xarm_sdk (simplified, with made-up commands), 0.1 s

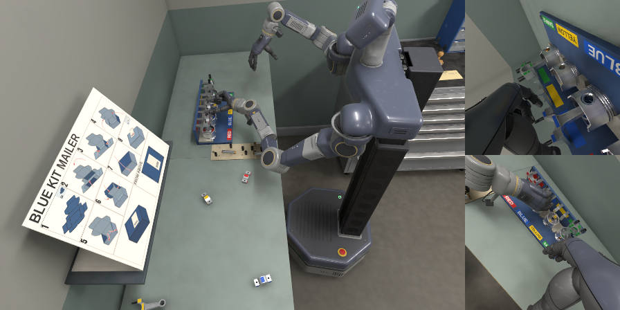R 422 -367 242, -24 -11 -97, 87 41 -26, 96, tips 15 -12 123, 21 106 124, 4 106 125, -13 107 122, -28 104 102. L 659 -171 120, 96 17 -23, -17 99 2, 48, tips 15 -3 125, 15 -89 125, 6 -43 74, -10 -40 66, -21 -39 60. Base. Camera 263 890 1074, 19 -61 -77, -98 -19 -9
right.set_servo_cartesian([421.7, -367.3, 241.9, -165.0, -0.1, 115.1])
right.set_gripper_position(850)
right.move_thumb(14.9, -12.0, 123.1)
right.move_index(21.1, 105.6, 124.2)
right.move_middle(4.0, 106.3, 125.3)
right.move_ring(-12.5, 106.7, 121.6)
right.move_little(-28.2, 104.4, 102.2)
left.set_servo_cartesian([659.2, -171.1, 119.8, 175.3, 76.5, -174.8])
left.set_gripper_position(427)
left.move_thumb(14.8, -3.2, 124.6)
left.move_index(15.5, -89.5, 125.4)
left.move_middle(6.4, -43.5, 73.9)
left.move_ring(-9.8, -40.1, 65.8)
left.move_little(-21.1, -38.9, 59.5)
base.move(0.0, 0.0, 0.0)

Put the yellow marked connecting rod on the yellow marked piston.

right.set_servo_cartesian([421.5, -367.3, 242.0, -165.0, -0.1, 115.1])
left.set_servo_cartesian([637.6, -175.4, 124.9, 175.2, 76.4, -174.8])
left.set_gripper_position(429)
left.move_thumb(14.7, -3.4, 124.6)
left.move_index(15.5, -89.7, 125.4)
left.move_middle(6.5, -43.5, 74.0)
left.move_ring(-9.9, -40.2, 65.2)
left.move_little(-21.5, -39.6, 58.8)
